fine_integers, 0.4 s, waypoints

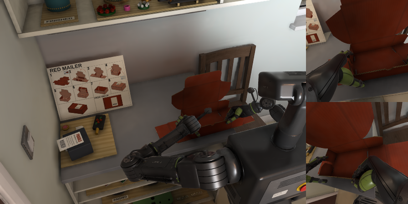R 444 -107 836, -23 86 -47, 89 -1 -46, 0, tips 15 28 123, 20 39 121, 4 48 125, -12 54 120, -27 65 109. L 441 73 832, 3 -42 -91, -98 -20 6, 96, tips 15 -12 127, 23 -132 106, 3 -132 108, -13 -131 105, -30 -124 85. Base. Camera -335 487 1794, 72 -19 -66, -29 -96 -3
44383,-10742,83582,-16726,-12524,-4724,13,1505,2827,12327,2029,3925,12107,416,4755,12535,-1233,5357,12012,-2722,6487,10853,44100,7324,83190,21709,-17531,4270,9600,1507,-1236,12727,2337,-13181,10629,251,-13168,10821,-1273,-13062,10479,-3037,-12414,8453,0,0,0

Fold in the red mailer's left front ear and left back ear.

44116,-10706,83395,-16767,-12459,-4530,0,1501,2630,12326,2000,4179,12127,422,4983,12545,-1236,5576,12026,-2722,6687,10853,44355,7349,82902,21704,-17510,4248,9600,1466,-1260,12728,2172,-13120,10594,349,-13164,10923,-1267,-13077,10469,-3067,-12495,8321,-1,-43,3
